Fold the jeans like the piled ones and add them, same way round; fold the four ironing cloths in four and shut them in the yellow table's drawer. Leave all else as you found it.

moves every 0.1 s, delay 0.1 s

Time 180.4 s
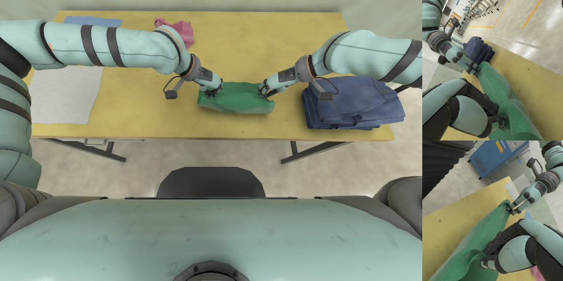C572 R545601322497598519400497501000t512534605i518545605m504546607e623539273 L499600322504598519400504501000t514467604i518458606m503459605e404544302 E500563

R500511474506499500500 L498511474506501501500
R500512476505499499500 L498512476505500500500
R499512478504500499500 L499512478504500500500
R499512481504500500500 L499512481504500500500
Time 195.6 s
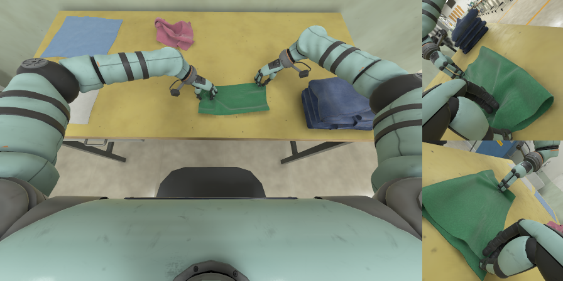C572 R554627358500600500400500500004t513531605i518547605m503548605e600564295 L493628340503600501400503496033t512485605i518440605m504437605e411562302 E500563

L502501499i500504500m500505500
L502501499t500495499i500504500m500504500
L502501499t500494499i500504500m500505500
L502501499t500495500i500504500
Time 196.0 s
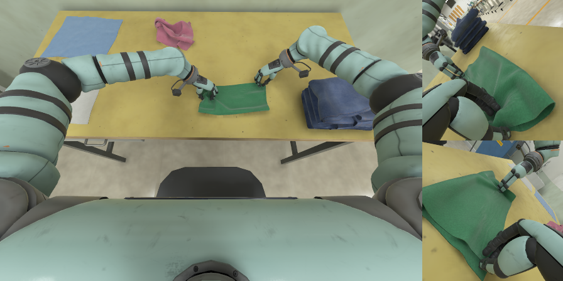C572 R554627358500600500400500500004t513531605i518547605m503548605e600564295 L494628340502600501400502496025t513481604i518445605m504442605e412563303 E500563

L502500499t500496500i500504500m500504500
L502501499t500497500i500504500m500504500
L502501499t500496500i500504500m500504500
L502501498t500495500i500504500m500504500
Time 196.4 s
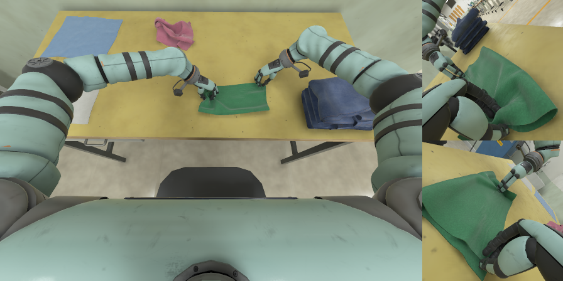C572 R554627358500600500400500500004t513531605i518547605m503548605e600564295 L495628340503600500400503495017t512478604i518449605m504446605e413563303 E500563

L502501499i500504500m500504500
Ri499499501 L501501499t501494500i500504500m500504500
Lt501494499i500504500m500504500
Lt500493499i500505500m500504500
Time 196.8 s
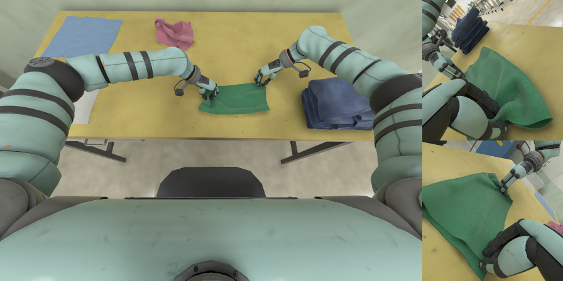C572 R554627358500600500400500500004t513531605i518547606m503548605e600564295 L496628340502600501400503495010t512474605i518453605m504450605e413563303 E500563

L499500499t500494500i500505500m500505500
Ri500500499 Li500506499
L499501499t500495500i500507498m500505500
Lm500505500
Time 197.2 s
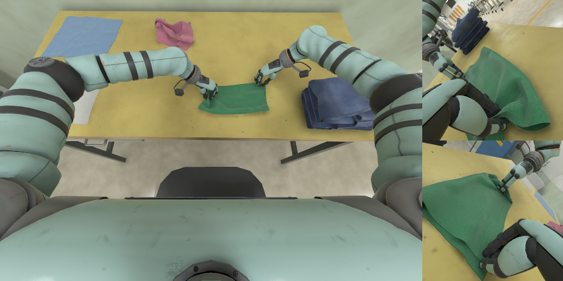C572 R554627358500600500400500500004t513531605i517547606m503547605e600563295 L496627340503600500400503495003t512471605i518456606m503453606e413563303 E500563

Ri501500499m501500499 Lt500497499i499503499m500506499
Lt501489497i499507497m500503498
Lt502476491i497515493m501507496
Lt504465482i497522488m501511493
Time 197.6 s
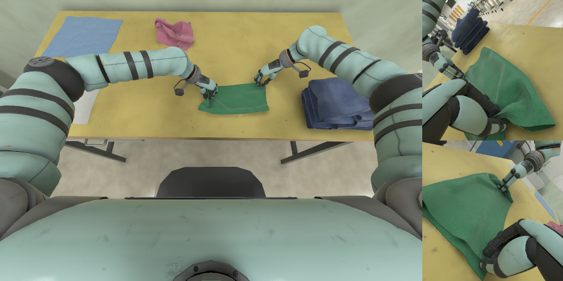C572 R554627358500600500400500500004t513531605i518548605m504547604e600564295 L496627340502600501400502496002t512471606i518458605m503455606e413563303 E500563

Rm499500501 Lt505461479i496524486m501513493
Lm500512493
hold
hold
hold
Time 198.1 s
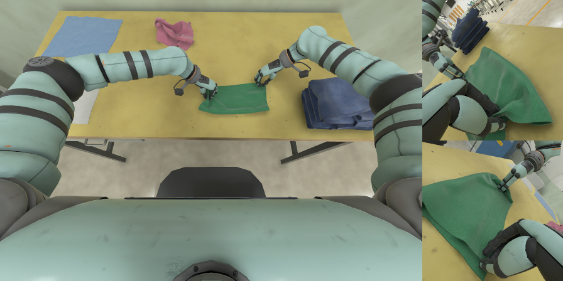C572 R554627358500600500400500500004t513531605i518547605m503547605e600564295 L496627340502600500400502496000t512470605i518458605m504456605e413562303 E500563

R500495499i499500501m500501500 L502495499500500502500
R500491499500501500500 L505487499500500504500
R500488499 L508481499500500505500
R501486499 L509478499500500507500
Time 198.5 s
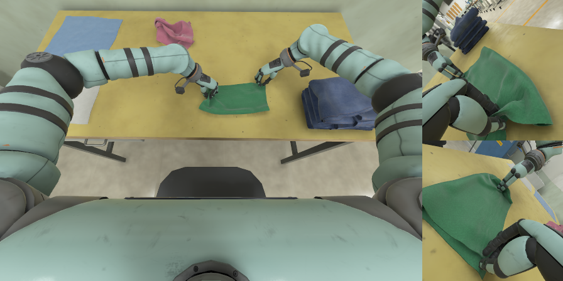C572 R554626358500600500400500501004t513531605i517548606m503548605e601563294 L497625340499600500400499496000t513470605i518458606m505456605e415560304 E500563

R504484499500501500500 L512478499499499509500
R507484499500502500500i501500500 L515479499499500511500t505463479
R512484501500503500500 L517480500500500512500
R518484502500504500500 L519481500500500513500
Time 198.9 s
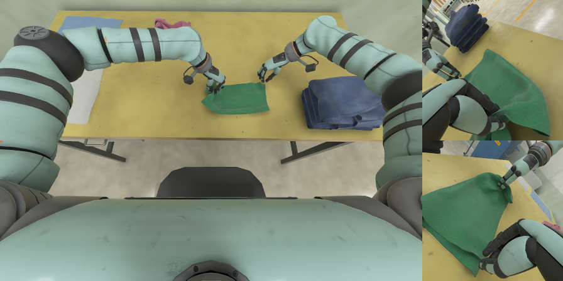C572 R556620358500600500400500502004t513531605i517547606m503548605e603559293 L502616340486599499401486495000t513470605i518458605m505456605e423550309 E500563

R521483502500504500500 L520485500500500514500
R521483502500504500500 L520488500499500514500
R520482502500504499500 L518491500499500513500
R517481503500504500500 L517494499500500513500
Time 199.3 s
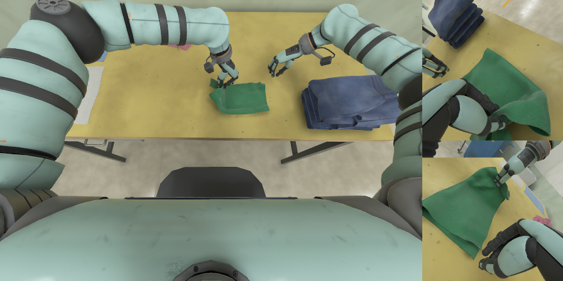C572 R565613359500600500400500509004t513531605i518547606m503548605e607556291 L510610341465594498406465496000t513470605i518458605m505456605e440542311 E500563

R516480503500504500500 L516496499500500514500
R516480503500504500500 L514496500500500513500
R515481503500503499500 L513497499500500512500
R512483503500503499500 L512498499500500512500
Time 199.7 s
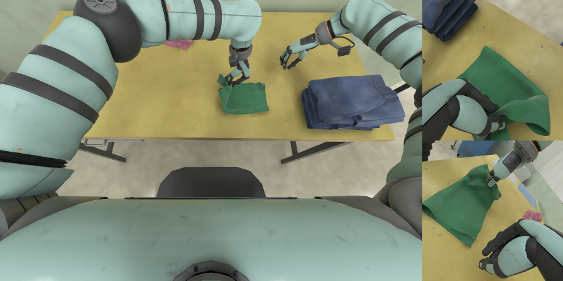C572 R573605361500600500401500515004t513531605i518547606m503548605e609552289 L517608341447585497415447496000t513470605i518458605m505456605e459540309 E500563

R511484503e498491503 L510498499501501511500
R510485503500502500500 L508498499501501509500
R505490501 L504499498
L500499497500500501500
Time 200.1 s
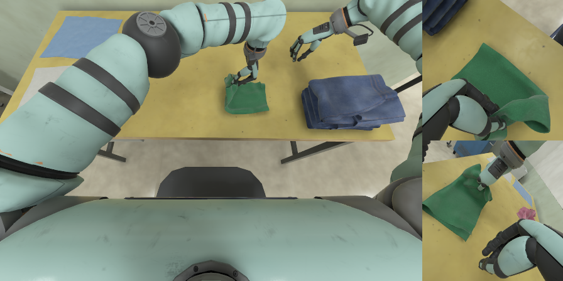C572 R578598363500600500402500518004t513531605i518547606m503548605e610547290 L521607342433575497426433497000t512470605i518458605m505456605e475543302 E500563

hold
hold
L498498499
hold
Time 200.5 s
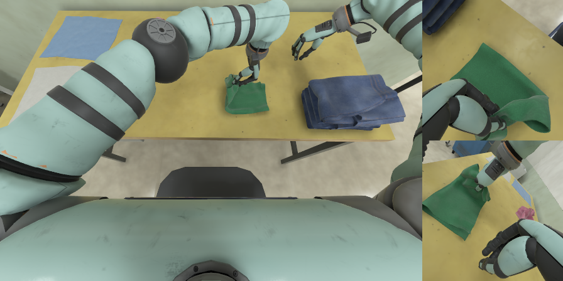C572 R579598363501600500402501519004t513531605i518547606m503548605e610547290 L522607341433574497426433497000t512470605i518458605m505456605e477544301 E500563

R498498498 L498498497
R496498497 L496498496 B501498500
R494498497 L494498496 B502496500
R494499496 L493499495 B504495499
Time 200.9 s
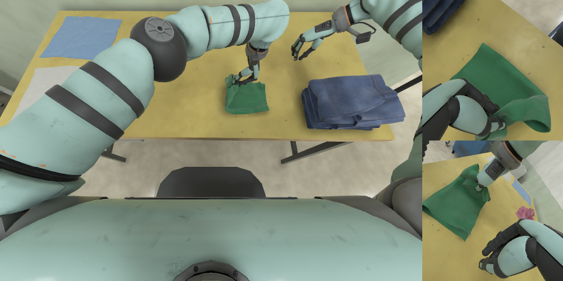C572 R578598363501600500402501519004t513531605i518547606m503548605e610547290 L521607341433574497426433497000t512470605i518458605m505456605e476543302 E500563

R493499495 L491499495 B505493499
R490499494 L489499494 B505491499
R488499493 L488499492e486491506 B506490499
R487498491 L487498491500499500500 B507489499
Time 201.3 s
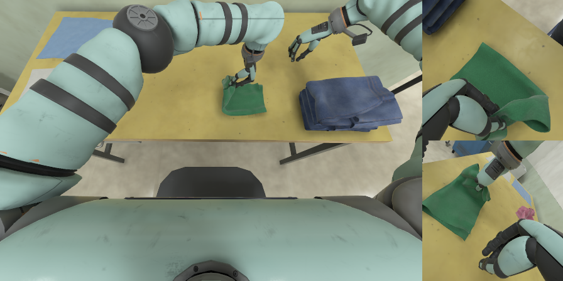C572 R575598361501600500402501519004t513531605i518547606m503548605e611547288 L518607339433574497426433497000t512470605i518458605m505456605e470541305 E500563

R486498491 L486498491 B508488499
R485499492500499500500 L485498491 B508488499
R485499492 L485498491 B508487499
R485498491 L485498491 B508487498
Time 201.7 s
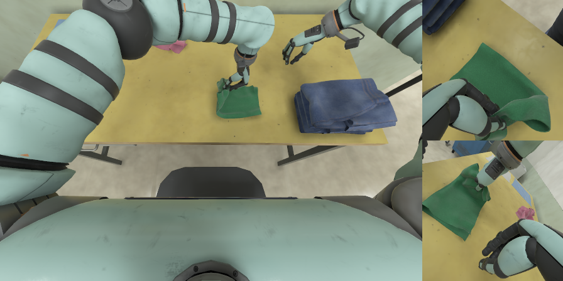C572 R569598358501600500402501518004t513531605i518547606m503548605e612547287 L512607336433574497426433496000t512470605i518458605m505456605e462537308 E500563

R486497491 L486498491 B508487498
R486498491 L486498491 B508488499
R486498492 L486499491500499500500 B508489499
R487498493 L487499493 B507489499
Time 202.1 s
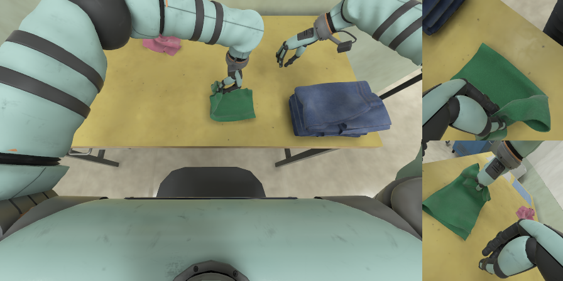C572 R563598355501600500402501518004t513531605i518547606m503548605e613546286 L506607332433574497426433496000t512470605i518458605m505456605e454534309 E500563

R488498494 L488499494 B506490499
R491498494 L491498493 B505492499
R493498494 L493498494 B504494499
R494498496 L494498496 B503496500
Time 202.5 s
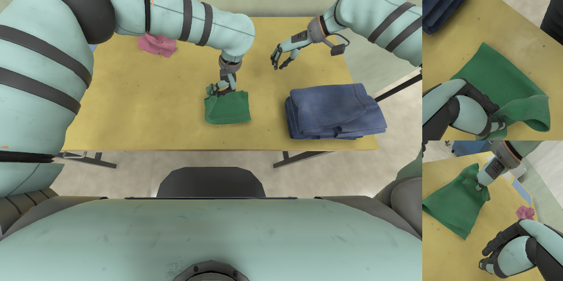C572 R558598352501600500402501518004t513531605i518547606m503548605e613546286 L501607329433574496426433496000t512470605i518458605m505456605e449532310 E500563

R495498497 L495498497 B501497500
hold
hold
hold
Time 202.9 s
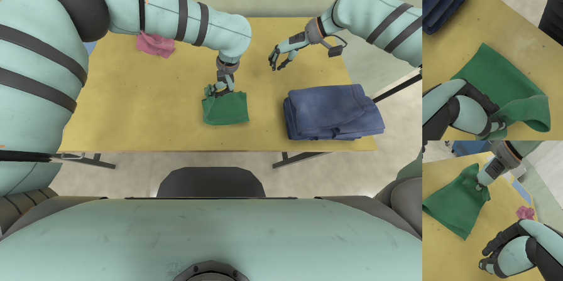C572 R557598351501600500402501518004t513531605i518547606m503548605e614546286 L500607329433574496426433496000t512470605i518458605m505456605e448531310 E500563

hold
L500499499
L504501500500500503500
L509503500500500506500
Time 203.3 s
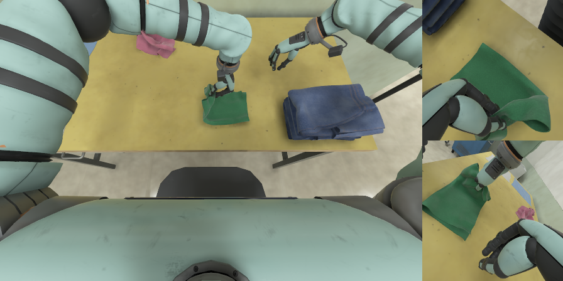C572 R557598351501600500402501518004t513531605i518547606m503548605e614546286 L500607329433574496426433496000t512470605i518458605m505456605e448531310 E500563

L513504499500500507500
L514505500500500508500
L514507500500501507500
L514508500500501506500
